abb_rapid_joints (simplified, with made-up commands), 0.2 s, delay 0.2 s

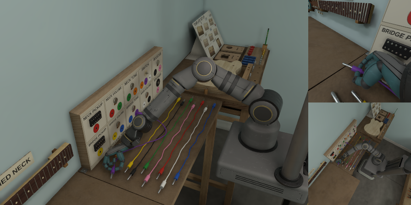R joints 5 61 39 87 25 4 -28, 539 326 17, -19 52 -84, 94 34 0, 3, tips 14 27 90, 15 47 92, 5 37 54. Torso joints 588. Base. Camera 65 917 797, 37 -76 -53, -90 -43 -2
MoveAbsJ [4.8,61.2,39.2,86.8,25.2,3.6,-27.9], v10, fine, tool0;
g_MoveTo 2.6;
Set_thumb [14.4,26.7,90.2];
Set_index [15.4,47.0,91.9];
Set_middle [5.2,36.8,54.3];
Set_torso [587.8];
Set_base [0.0,0.0,0.0];

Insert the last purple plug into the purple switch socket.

MoveAbsJ [12.1,48.3,42.7,102.9,31.8,-9.0,-20.1], v400, fine, tool0;
g_MoveTo 0.0;
Set_thumb [17.4,42.6,81.2];
Set_index [18.4,32.0,81.1];
Set_middle [5.2,37.8,52.5];
